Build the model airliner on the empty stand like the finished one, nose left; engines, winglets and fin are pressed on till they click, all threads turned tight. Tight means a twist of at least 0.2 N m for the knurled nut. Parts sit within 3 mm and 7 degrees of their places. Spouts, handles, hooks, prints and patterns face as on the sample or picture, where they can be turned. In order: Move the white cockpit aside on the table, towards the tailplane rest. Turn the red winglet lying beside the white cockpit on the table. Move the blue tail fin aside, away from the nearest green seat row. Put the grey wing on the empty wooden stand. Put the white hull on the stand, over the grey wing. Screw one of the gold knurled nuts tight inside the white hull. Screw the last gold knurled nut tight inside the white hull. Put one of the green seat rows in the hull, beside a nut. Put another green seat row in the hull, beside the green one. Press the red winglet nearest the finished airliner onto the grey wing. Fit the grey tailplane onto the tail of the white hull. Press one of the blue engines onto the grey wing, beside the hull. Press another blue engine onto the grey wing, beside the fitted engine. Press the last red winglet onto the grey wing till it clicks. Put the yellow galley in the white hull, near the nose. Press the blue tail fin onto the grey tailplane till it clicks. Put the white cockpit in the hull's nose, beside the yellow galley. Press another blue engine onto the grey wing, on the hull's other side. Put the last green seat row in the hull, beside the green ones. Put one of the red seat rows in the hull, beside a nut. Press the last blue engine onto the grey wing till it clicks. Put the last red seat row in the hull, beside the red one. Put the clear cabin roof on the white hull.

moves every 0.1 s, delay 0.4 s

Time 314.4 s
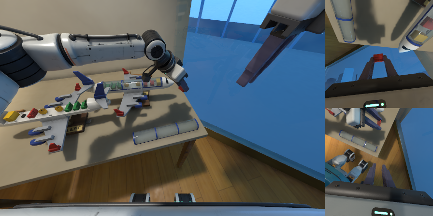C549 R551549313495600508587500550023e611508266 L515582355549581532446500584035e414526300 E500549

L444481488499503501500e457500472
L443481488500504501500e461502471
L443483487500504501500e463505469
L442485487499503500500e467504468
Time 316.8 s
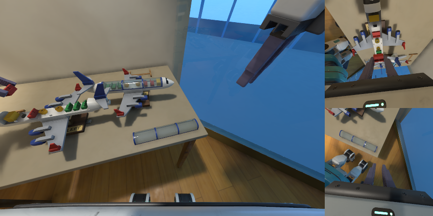C549 R551549313495600508587500550023e611508266 L360563321557581515475500597035e359532250 E500549

L499531501
L500519501
L500509500
hold
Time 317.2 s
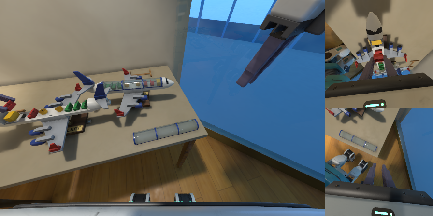C549 R551549313495600508587500550023e612508266 L352582319557581514476500597035e359536250 E500549

hold
hold
hold
L500505500499500500500
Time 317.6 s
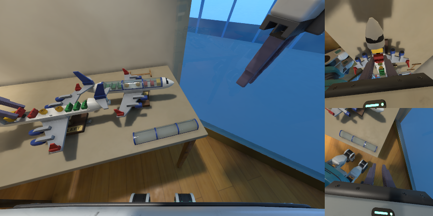C549 R551549313495600508587500550023e611508266 L352588319557581514476500597035e359538250 E500549

L501509500
L501510501
L500509500
L500506500
hold
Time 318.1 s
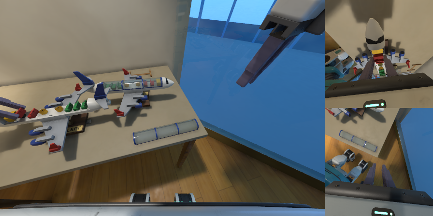C549 R551549313495600508587500550023e611508266 L353589319557581514476501597035e359538250 E500549

hold
L500500500
hold
hold
hold
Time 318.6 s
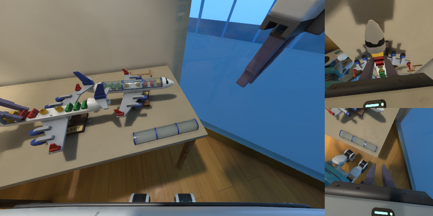C549 R551549313495600508587500550023e611508266 L353592320557581513476501597035e359539250 E500549

L500500500500500500510
hold
hold
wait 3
L500491500
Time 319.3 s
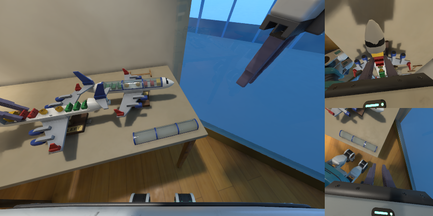C549 R551549313495600508587500550023e611508266 L353592320557581514476501597045e359539250 E500549

L504481500
L520473500500500501500
L536470499499500503528
L549476499499500504500
L557486499499500504500
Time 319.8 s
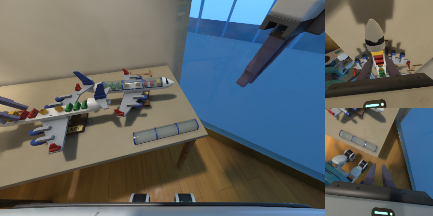C549 R551549313495600508587500550023e611508266 L353588320557581514476501597045e359538249 E500549

L561490499498501504500
L562490499498501504500
L562492499499500503500
L562493499499500503500
